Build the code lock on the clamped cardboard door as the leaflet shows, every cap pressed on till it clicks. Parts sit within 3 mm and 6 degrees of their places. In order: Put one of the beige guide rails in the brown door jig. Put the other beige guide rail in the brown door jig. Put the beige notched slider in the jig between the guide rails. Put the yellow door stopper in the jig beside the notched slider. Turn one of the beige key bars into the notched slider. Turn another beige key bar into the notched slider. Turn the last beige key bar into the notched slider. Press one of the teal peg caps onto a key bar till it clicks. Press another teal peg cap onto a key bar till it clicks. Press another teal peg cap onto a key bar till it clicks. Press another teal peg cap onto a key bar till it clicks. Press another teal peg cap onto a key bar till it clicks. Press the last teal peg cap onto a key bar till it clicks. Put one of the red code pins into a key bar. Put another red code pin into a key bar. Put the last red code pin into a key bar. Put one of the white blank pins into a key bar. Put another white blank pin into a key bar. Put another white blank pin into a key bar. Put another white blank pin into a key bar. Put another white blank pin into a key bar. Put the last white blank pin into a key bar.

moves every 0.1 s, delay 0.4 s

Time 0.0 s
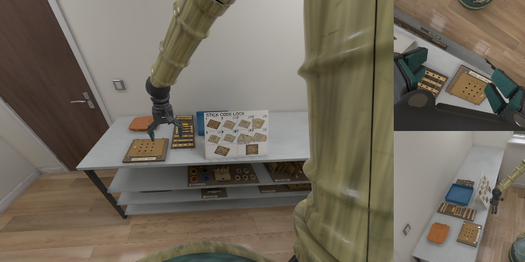C536 R464596371500600500403500474112e527463303

hold
B504500499
B513500496
B525500492
B537500488
B547499485
B555499482
B561499482
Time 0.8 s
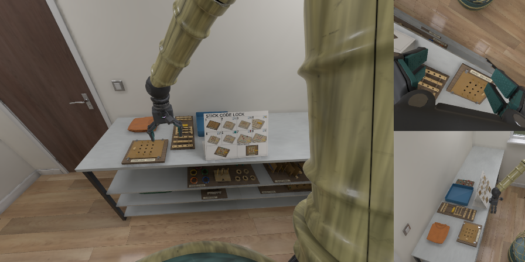C536 R464596371500600500403500474112e527463302

B563499481
B562499481
B560499481
B554499483
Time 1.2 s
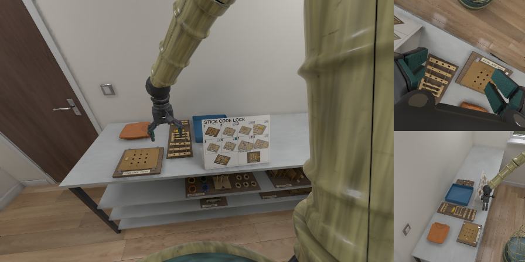C536 R464596371500600500403500474112e528463300

B546499486
B535500490
B522500494
R500498497 B510500497
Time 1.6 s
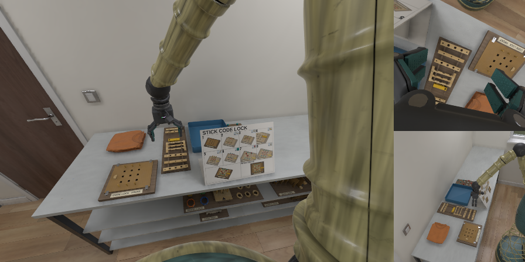C536 R464596371500600500403500474112e528463300

hold
hold
hold
hold
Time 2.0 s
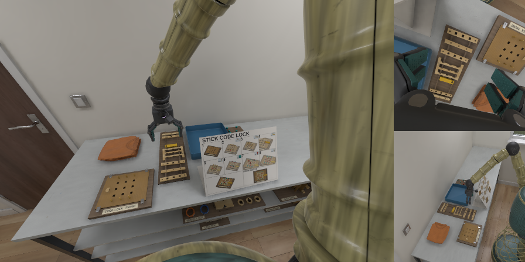C536 R464596371500600499403500474112e528463302

R500508500500495500460
R500515499500489500460
R500521500500485500460
R501523500500482500460
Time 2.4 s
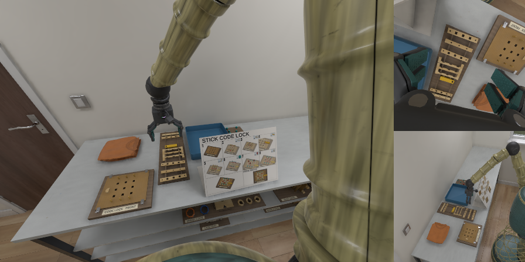C536 R464596371500600500403500474112e527463303

R501524499500481500460
R500523499500481500500
R500523500500482500500
R500522500500482501500
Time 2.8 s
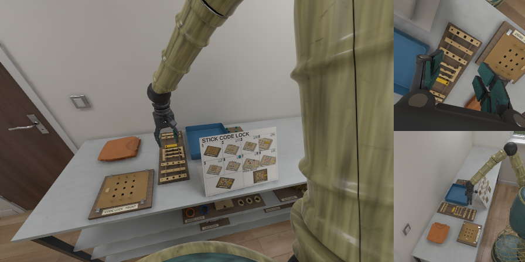C536 R464603371500600500410500457065e528465308

R500521499500482501500
R501522499501481500500
R501522499501481500500
R500522499500482500500
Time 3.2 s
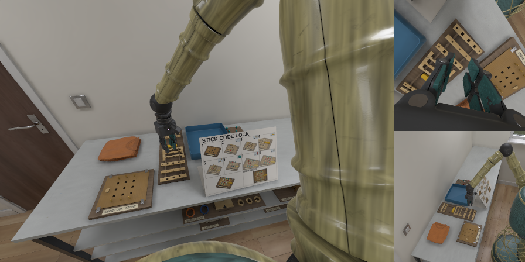C536 R464613371501600499425500434029e530470317

R500521500500482500500
R501521500500481500500
R501521500500481500500e505515520
R500522499500482500500e504516519
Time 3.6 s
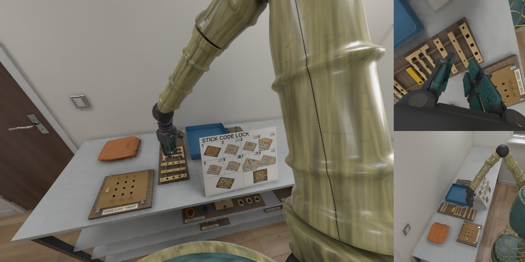C536 R465623371500600500447500415029e531475325

R500523499500482501500
R500523500500482501500
R501522500501482500500
R501523499501482500500
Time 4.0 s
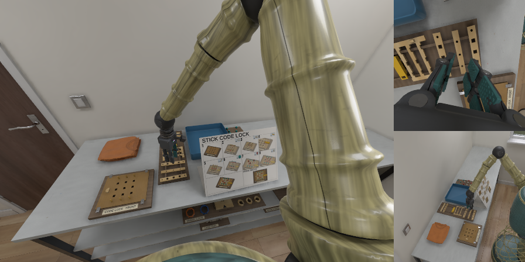C536 R465633371500600500472500404029e532482333

R500522499500484500500
R500519499500486500500
R500513500500490500500
R500507500500495500500
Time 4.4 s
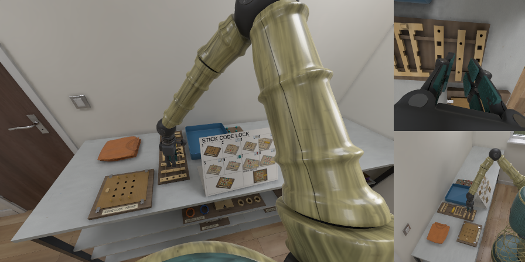C536 R465642370500600500500500400029e532488340

R500502500500498500500
R500501500
hold
hold
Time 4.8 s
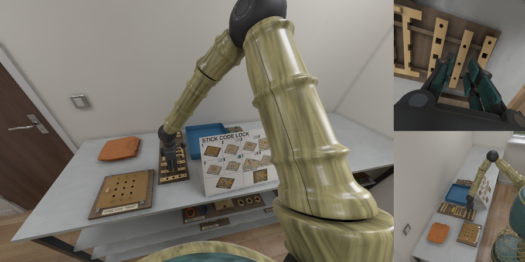C536 R465650370500600500518500402029e531494346

R498502499
R498506499
R498510499
R499511500
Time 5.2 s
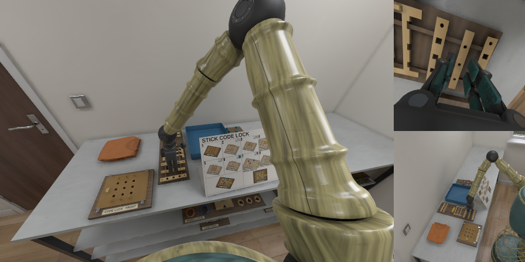C536 R465650370500600500519500402029e531495346

R500510500
R500508500
R500505499
R500503499
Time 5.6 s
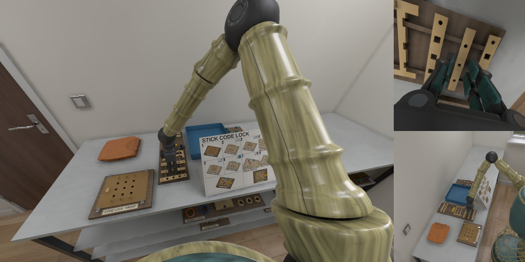C536 R464653370500600499519499402029e529496347

hold
R500500500
R500500500500501500471
hold
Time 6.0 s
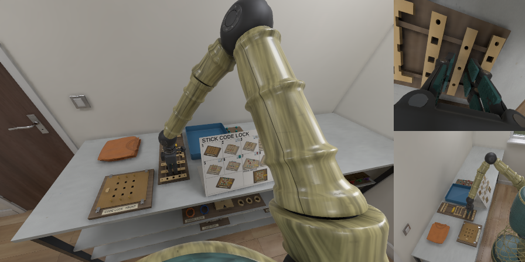C536 R465656370500600500519500402029e527498348

hold
hold
hold
hold
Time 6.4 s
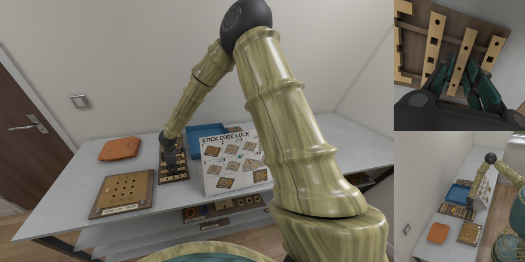C536 R465657370500600500518500402021e526498348

R499491500
R498481499
R492473494
R484471487e503484487
R473475478e490486486
R464481472e478489484
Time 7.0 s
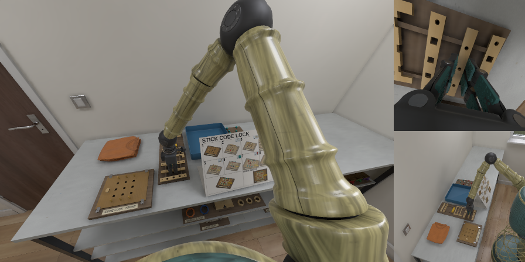C536 R465655370500600500518500402018e527498347

R458488467e469493484
R456493466500499500500e466497485
R456497466e464500486
R456499466500500500500e464502486
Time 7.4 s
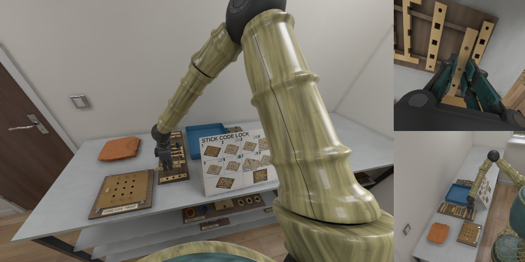C536 R458644365500600500518500402018e527491342

R456500466e464503485
R457500466
R457500467
R460502469
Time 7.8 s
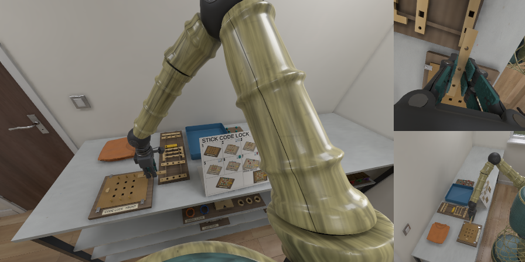C536 R439641351501600500519500402018e512489335

R466504474
R474507479
R485510488
R494513495e494512508
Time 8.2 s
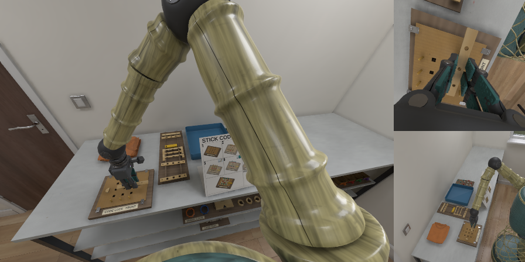C536 R420640336501600500519500402018e496490327

R499511499e501512514
R500507501e502509511
R500503500
hold
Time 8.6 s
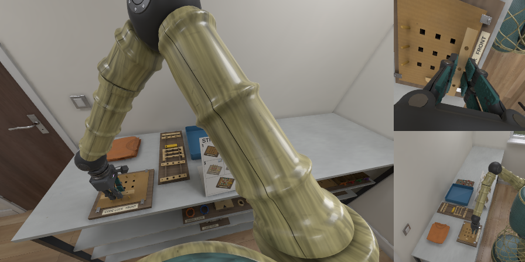C536 R409644328501600501519500402018e485494323

hold
hold
hold
hold
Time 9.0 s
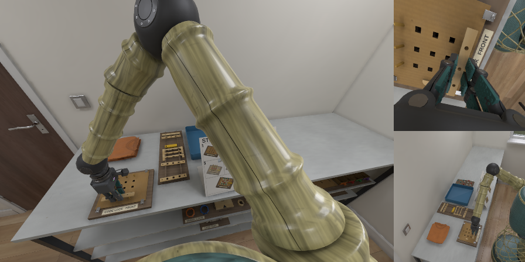C536 R408647327501600500519500402018e485497327

R501501500
R502502501
R501503501
R500503501
R500503500
R500502500
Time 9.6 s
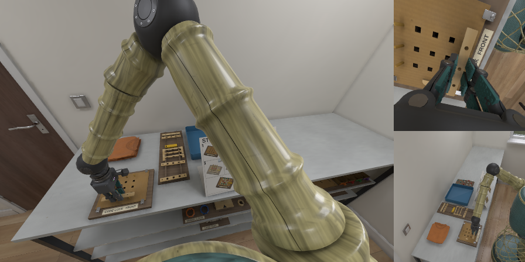C536 R409647327501600500519500402018e485497327

R500502500
R500503500
R500505499
R500506500
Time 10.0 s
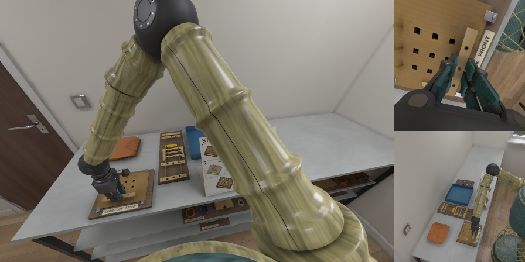C536 R409648328501600500519500402018e485498327

R500507500e498506505
R500507500e501508508
R500507500e501508508
R500506500e501507508
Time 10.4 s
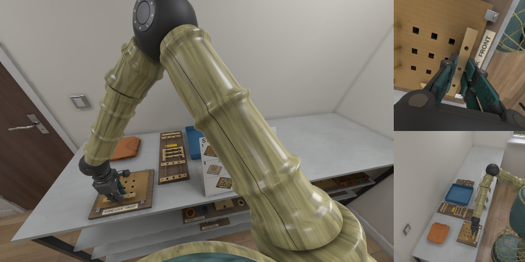C536 R409650328500600500519500402018e484499327

R500504500
R500503500
hold
hold
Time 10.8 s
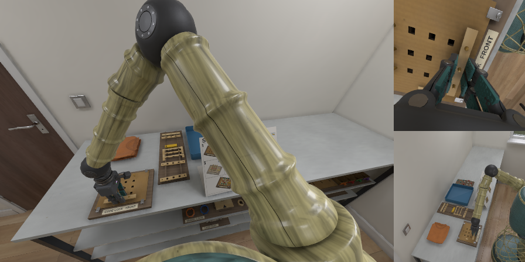C536 R409653327501600500519500402018e484502330

hold
R500500500500500500510
R500500500500500500509
hold
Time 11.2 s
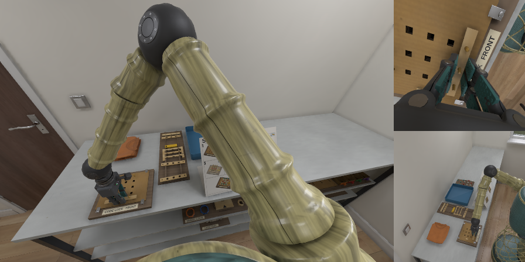C536 R409654328501600500519500402018e484503331

hold
hold
hold
R500491500
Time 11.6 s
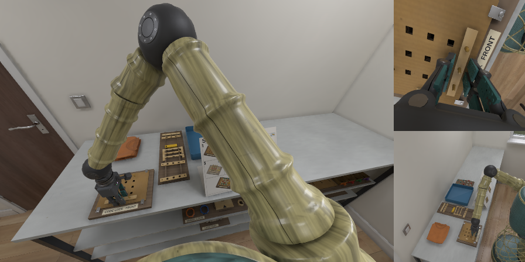C536 R409654328500600500519500402027e484503331

R501482502500500500495
R504476510
R507475521
R510480536
R514486547
R516493552e531510526
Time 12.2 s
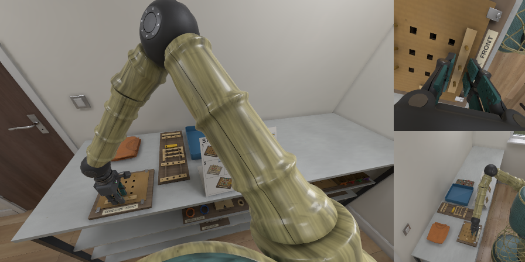C536 R409651328500600500519500402026e486501331

R516497554
R516499554
R516499554
R516500554
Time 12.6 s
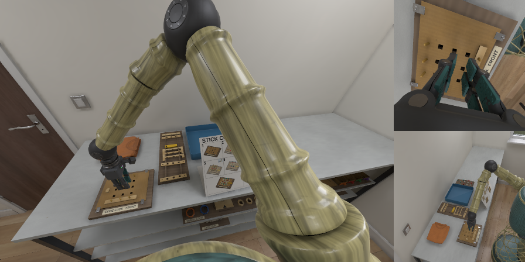C536 R413642342500600500519500402022e498499337

R516500554e522517521
R516500555
R517501554
R516500553
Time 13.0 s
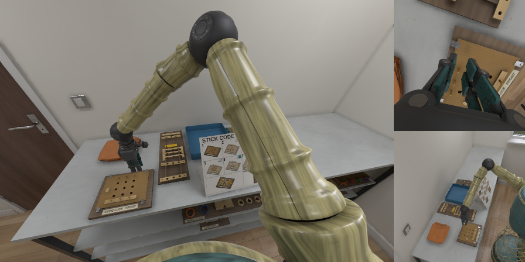C536 R420641365500600500519500402022e509505347

R515499553
R516500553e515521515
R517500553
R517501554
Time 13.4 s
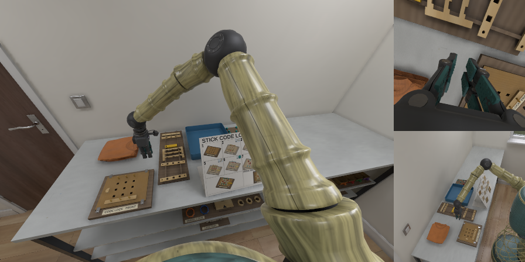C536 R428641389501600499519499402022e518513356

R515500554
R515500553
R516500553e505527512
R516502552501500501500
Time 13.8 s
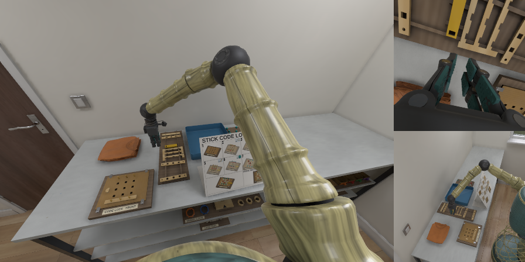C536 R435641412501600499519499402022e525522362

R515505549
R511509540
R507513531
R504515520
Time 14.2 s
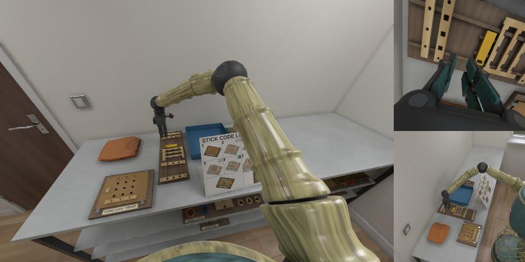C536 R442641436501600499519499402022e527533368

R502515511
R501512504
R500508500
hold
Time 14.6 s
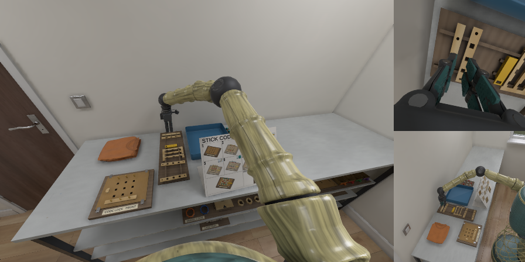C536 R448645454500600499519499402022e525546372

R499500500
hold
hold
R499503499
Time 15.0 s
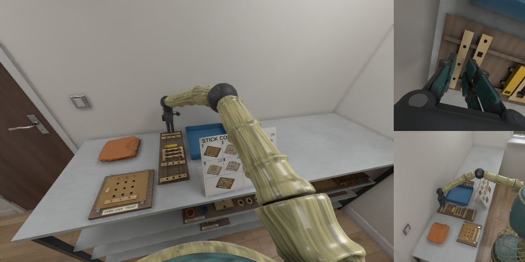C536 R448650457500600500519500402022e523551373

R498506499
R498509499
R499511500
R500510500
R500508500
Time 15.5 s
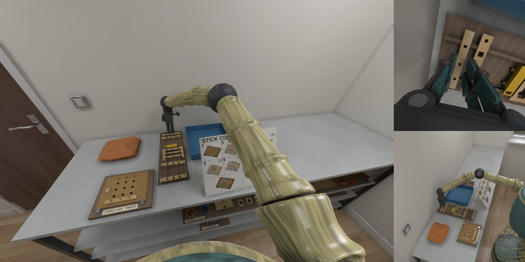C536 R448651457500600500519500402022e523551373

R500505500
R499503499
hold
hold
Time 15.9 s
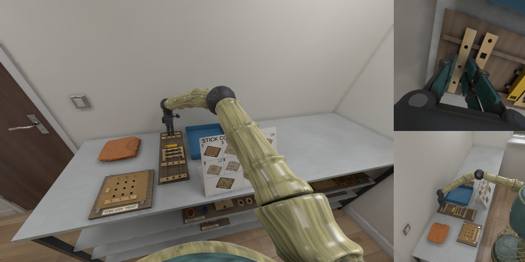C536 R448655457500600500519500402022e522554373

R500499500500500500479
hold
R500500500
hold
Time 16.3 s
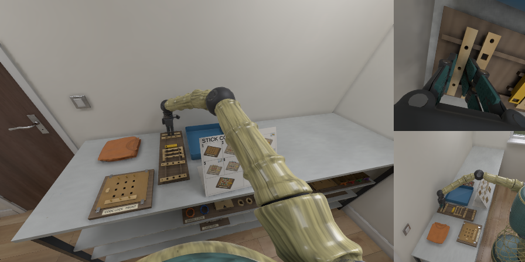C536 R448657456500600500519500402022e522554373

hold
hold
R500491500
R499482498e504490499
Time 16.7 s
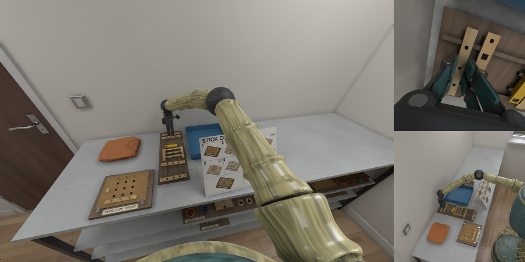C536 R448657457500600500519500402018e522554373

R496473490e505480497
R492472480e505472494
R485474468e503467492
R480480457e502468491
R478488451499500499500e499471490
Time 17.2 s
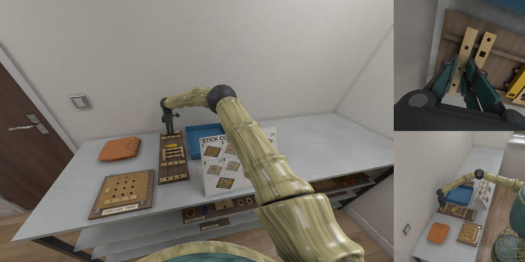C536 R447652456500600500519500402018e523552373

R478493449
R477497449
R477499448
R477500448
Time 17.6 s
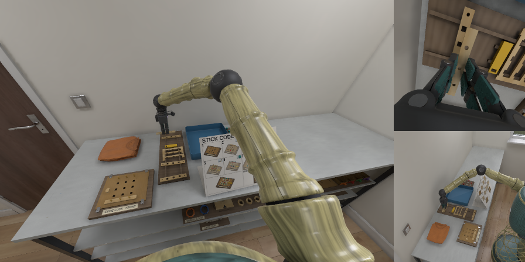C536 R440642441500600501519501402018e524538369

R477500448e488482488
R477500449e487484488
R477499449e484484487
R476499448e482485486
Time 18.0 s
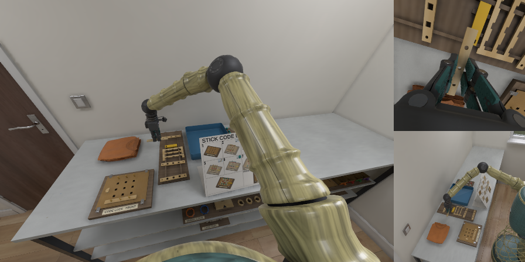C536 R431641419500600500519500402018e521527364

R477499448e480485484
R477500448e478486483
R477500450e478487483
R478501451e478490484
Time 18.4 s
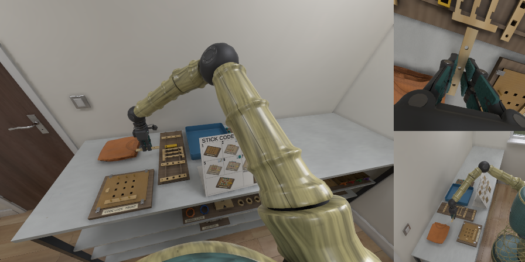C536 R421641397500600500519500402018e515519358

R479501454e479491484
R483503460e480494486
R487506469e483498489
R491510481e488503495
